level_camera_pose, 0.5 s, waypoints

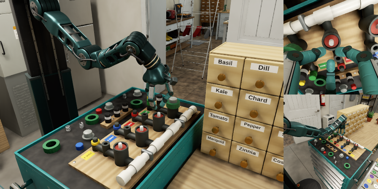R 41 402 767, -1 100 -1, -100 -1 -9, 22, tips 0 -20 152, 16 9 152, -16 9 152. Base. Camera 504, -2 42 91, 100 4 0
R510600442499600499400499491022t500500500i500500500m500500500 B500500500

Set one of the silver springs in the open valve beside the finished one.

R492601478500600500401500489024t500499500i501501501m498501500
